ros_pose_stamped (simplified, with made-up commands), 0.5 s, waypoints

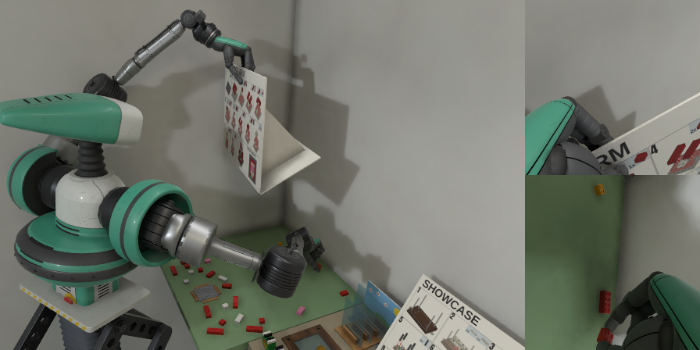R 598 -376 40, 28 -41 -87, 84 55 1, 3, tips 15 34 124, 16 61 125, 6 44 67, -10 40 59, -21 40 54. L 454 -163 674, -10 -39 -92, -69 69 -22, 0, tips 15 -35 124, 21 -48 125, 5 -46 123, -12 -45 121, -28 -49 109. Base. Camera -543 -844 878, 79 48 -38, 53 -85 3
right_pose: {position: {x: 0.5977, y: -0.3764, z: 0.0398}, orientation: {x: 0.460, y: 0.850, z: -0.118, w: 0.227}}
right_gripper: {position: 0.0031}
right_thumb: {thumb_x: 0.0148, thumb_y: 0.0341, thumb_z: 0.1243}
right_index: {index_x: 0.0156, index_y: 0.0606, index_z: 0.1253}
right_middle: {middle_x: 0.0063, middle_y: 0.0437, middle_z: 0.0672}
right_ring: {ring_x: -0.0095, ring_y: 0.0403, ring_z: 0.0590}
right_little: {little_x: -0.0212, little_y: 0.0400, little_z: 0.0537}
left_pose: {position: {x: 0.4544, y: -0.1625, z: 0.6738}, orientation: {x: 0.356, y: -0.912, z: 0.166, w: 0.118}}
left_gripper: {position: 0.0000}
left_thumb: {thumb_x: 0.0151, thumb_y: -0.0349, thumb_z: 0.1238}
left_index: {index_x: 0.0211, index_y: -0.0478, index_z: 0.1247}
left_middle: {middle_x: 0.0048, middle_y: -0.0459, middle_z: 0.1227}
left_ring: {ring_x: -0.0117, ring_y: -0.0445, ring_z: 0.1208}
left_little: {little_x: -0.0276, little_y: -0.0491, little_z: 0.1092}
base: {forward: 0.0000, left: 0.0000, turn_left: 0.000}

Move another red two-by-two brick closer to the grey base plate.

right_pose: {position: {x: 0.4830, y: -0.2871, z: 0.0473}, orientation: {x: 0.570, y: 0.782, z: -0.148, w: 0.206}}
right_gripper: {position: 0.0000}
right_thumb: {thumb_x: 0.0160, thumb_y: 0.0444, thumb_z: 0.1215}
right_index: {index_x: 0.0168, index_y: 0.0510, index_z: 0.1225}
right_middle: {middle_x: 0.0063, middle_y: 0.0442, middle_z: 0.0644}
right_ring: {ring_x: -0.0104, ring_y: 0.0427, ring_z: 0.0566}
right_little: {little_x: -0.0214, little_y: 0.0417, little_z: 0.0520}
left_pose: {position: {x: 0.4531, y: -0.1618, z: 0.6750}, orientation: {x: 0.356, y: -0.912, z: 0.167, w: 0.117}}
left_thumb: {thumb_x: 0.0163, thumb_y: -0.0629, thumb_z: 0.1118}
left_index: {index_x: 0.0179, index_y: -0.0249, index_z: 0.1116}
left_middle: {middle_x: 0.0058, middle_y: -0.0349, middle_z: 0.1148}
left_ring: {ring_x: -0.0115, ring_y: -0.0432, ring_z: 0.1201}
left_little: {little_x: -0.0276, little_y: -0.0496, little_z: 0.1092}
